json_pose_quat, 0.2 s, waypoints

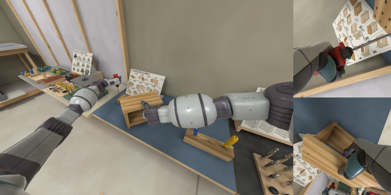R 719 228 967, 74 67 1, 2 0 -100, 11, tips 22 40 153, 32 72 154, 6 72 154. L 993 590 1004, 97 25 -6, -26 96 -14, 0, tips 13 -56 140, 27 -38 131, 8 -43 97. Base. Head 18 37. Camera 203 28 1448, 76 25 -60, 31 -95 0
{"right": {"position": [0.719, 0.228, 0.967], "rotation": [0.647, -0.645, 0.282, -0.294], "gripper": 0.011, "thumb": [0.022, 0.040, 0.153], "index": [0.032, 0.072, 0.154], "middle": [0.006, 0.072, 0.154]}, "left": {"position": [0.993, 0.590, 1.004], "rotation": [0.683, -0.144, 0.715, 0.037], "gripper": 0.000, "thumb": [0.013, -0.056, 0.140], "index": [0.027, -0.038, 0.131], "middle": [0.008, -0.043, 0.097]}, "base": [0.000, 0.000, 0.000], "head": [0.318, 0.645]}

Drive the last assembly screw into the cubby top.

{"right": {"position": [0.719, 0.228, 0.968], "rotation": [0.648, -0.644, 0.281, -0.295], "gripper": 0.000, "thumb": [0.027, 0.076, 0.137], "index": [0.029, 0.045, 0.141], "middle": [0.007, 0.060, 0.148]}, "left": {"position": [1.018, 0.577, 1.001], "rotation": [0.687, -0.144, 0.712, 0.037], "thumb": [0.017, -0.075, 0.133], "index": [0.027, -0.035, 0.128], "middle": [0.009, -0.039, 0.093]}}
